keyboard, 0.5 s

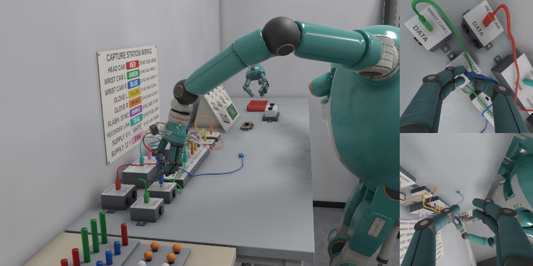R 236 271 1809, -5 67 -74, 93 -25 -29, 23, tips 0 -21 145, 12 19 147, -12 19 147. L -119 387 1149, -32 95 -4, -56 -16 81, 3, tips 0 11 145, 12 -10 147, -12 -10 146. Base. Camera 1275, -1 24 97, 100 3 0

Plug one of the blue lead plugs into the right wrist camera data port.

R> x1 L> f3 x1
